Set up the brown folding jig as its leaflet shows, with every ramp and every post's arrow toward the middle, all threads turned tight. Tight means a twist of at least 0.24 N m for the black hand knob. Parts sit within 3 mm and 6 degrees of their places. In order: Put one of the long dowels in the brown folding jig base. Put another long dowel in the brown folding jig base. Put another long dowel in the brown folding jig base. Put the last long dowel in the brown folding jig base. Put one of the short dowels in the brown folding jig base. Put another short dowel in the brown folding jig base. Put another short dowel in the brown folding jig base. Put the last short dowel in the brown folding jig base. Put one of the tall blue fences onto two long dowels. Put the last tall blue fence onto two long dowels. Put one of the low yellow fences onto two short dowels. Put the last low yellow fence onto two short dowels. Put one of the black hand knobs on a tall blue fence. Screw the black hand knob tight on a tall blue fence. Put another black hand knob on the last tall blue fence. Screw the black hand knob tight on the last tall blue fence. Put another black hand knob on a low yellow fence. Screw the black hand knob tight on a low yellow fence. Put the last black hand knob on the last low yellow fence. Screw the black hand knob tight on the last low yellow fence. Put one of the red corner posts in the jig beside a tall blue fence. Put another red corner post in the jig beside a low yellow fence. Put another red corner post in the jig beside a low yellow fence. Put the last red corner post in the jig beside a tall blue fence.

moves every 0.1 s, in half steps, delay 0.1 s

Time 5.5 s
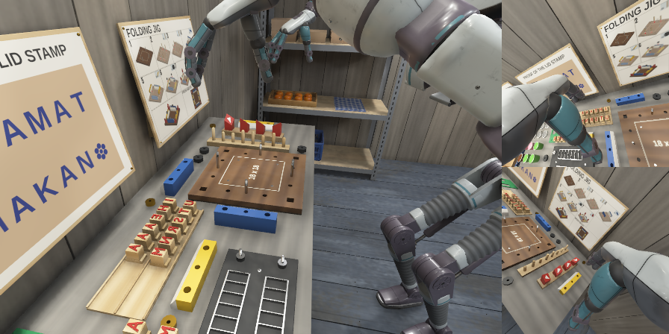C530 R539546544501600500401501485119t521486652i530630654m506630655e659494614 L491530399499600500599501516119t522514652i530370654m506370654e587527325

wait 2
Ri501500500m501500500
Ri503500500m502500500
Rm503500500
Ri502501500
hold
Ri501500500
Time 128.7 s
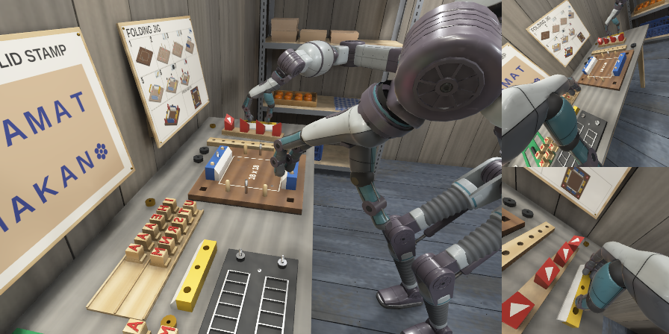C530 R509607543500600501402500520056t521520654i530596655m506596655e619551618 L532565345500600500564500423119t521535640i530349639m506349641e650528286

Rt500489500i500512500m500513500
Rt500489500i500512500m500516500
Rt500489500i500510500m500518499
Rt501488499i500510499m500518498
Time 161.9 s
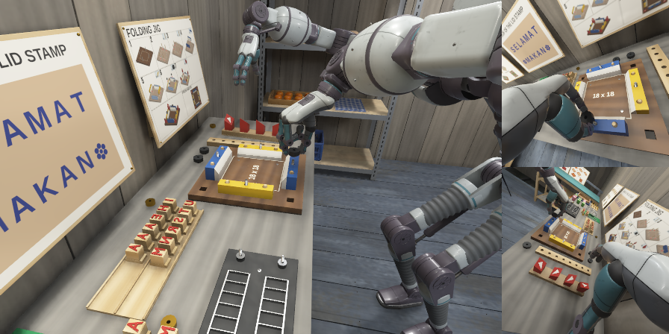C530 R499567543501600500466500406119t522465639i530650640m506651641e603539610 L532590436500600500595500532014t522466653i524418655m509445580e586505336

L500500500
Lt502491498i500510498m500499499
hold
hold
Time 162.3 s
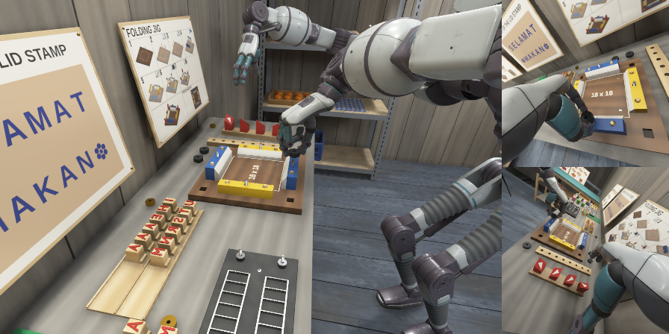C530 R499567543501600500466500406119t522465639i530650640m506651641e603540610 L533590437500600501595500532014t522466653i523418655m509445579e585506336

hold
hold
L498506500
L498510500
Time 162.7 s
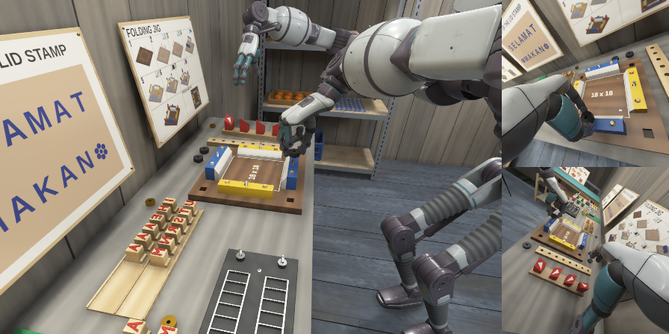C530 R499567543501600500466500406119t522465639i530650640m506651641e603540610 L533591437500600501595500532015t522466653i523418655m509444579e585506336

L498512500
L500510500
L500508500
L500508500
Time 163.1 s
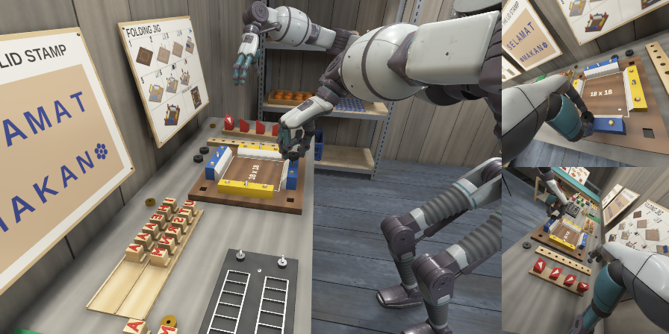C530 R499567543501600500466500406119t522465639i530650640m506651641e603540610 L532593437500600501595500532015t522466653i523418655m509444579e585507336

L500510500
L500510500
L500510500
L500508500
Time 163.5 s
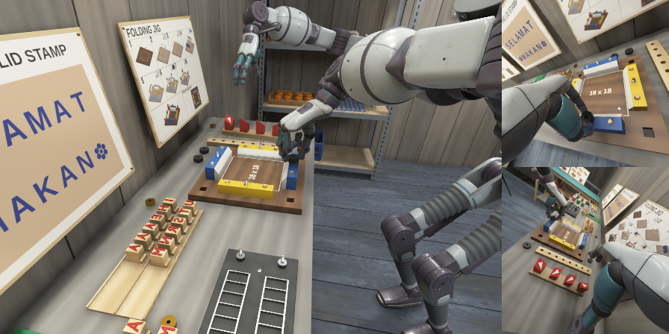C530 R499567543501600500466500406119t522465639i530650640m506651641e603540610 L532595436500600501595500532015t522466653i523418655m509444579e584509336

L500504500500498502500
L500500500500500500500
hold
hold
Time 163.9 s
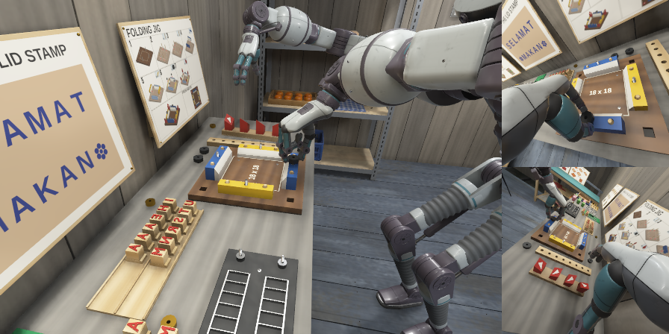C530 R499567543501600500466500406119t522465639i530650640m506651641e603540610 L532595436500600501595500532015t522466653i523419655m509444579e584509336

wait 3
Lt500494499i501506499
Lt500499500i500501500
Lt500501500i500499500
hold
Lt500501500i500499500
Lt500501500
Lt500504500i499496500
Lt500507500i499492500m500501506
Li499494499m500500507
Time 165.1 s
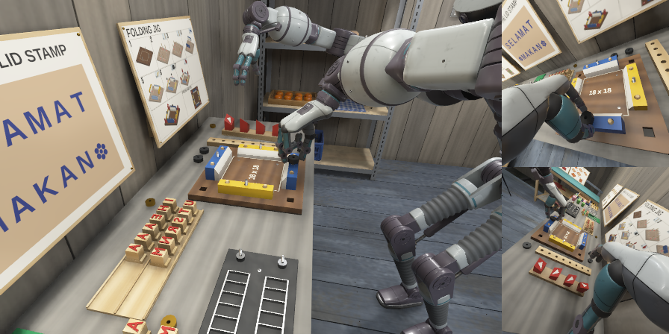C530 R499567543501600500466500406119t522465639i530650640m506651641e603540610 L532595436500600501595500531021t522471654i522414655m509444579e584509336

Lt500502500m500500507
Lm500500507
Lm500501506
L504500508t499500500m500500503
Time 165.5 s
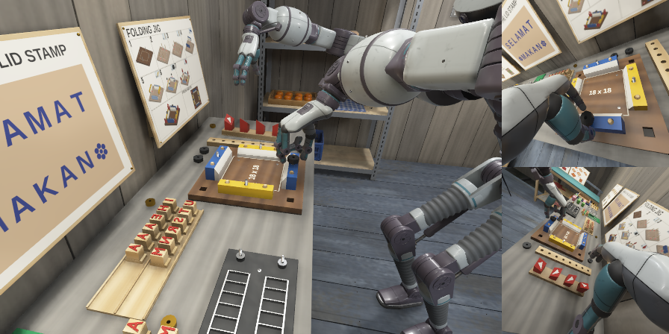C530 R499567543501600500466500406119t522465639i530650640m506651641e603540610 L532595436500600501595500531027t522474654i522409655m509445589e584509336

L516500526498498500500m500500502
L526500538m500500502
L528502538i500501500
L532502530
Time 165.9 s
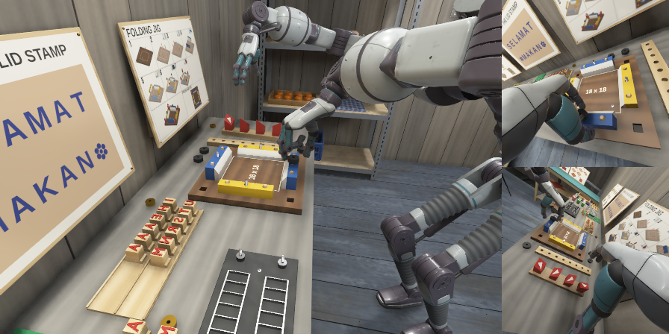C530 R498567543501600500466500406119t522465639i530650640m506651641e603540610 L536595442500600500595500533029t521474654i521404655m509445592e581509340

L542500518i501508500e494488518
L548500502i500509500
L546500482i500507499
L532500464i500502500
